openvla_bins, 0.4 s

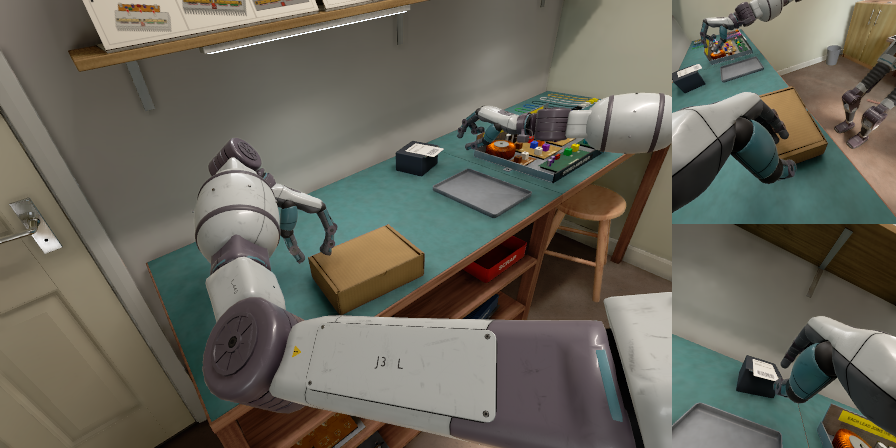R 419 -273 1182, -43 40 81, -47 -86 18, 11, tips 21 35 153, 23 80 155, 8 54 93. L -52 60 830, 20 96 20, -89 26 -36, 42, tips 21 -27 153, 30 -89 155, 6 -90 154. Base. Camera 1431, -11 -82 -56

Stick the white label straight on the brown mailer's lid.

111 141 162 151 110 147 25 128 128 128 128 128 128 128 128 128 128 128 128 128 128 128 91 128 128 128 128 128 128 128 128 128 128 128 128
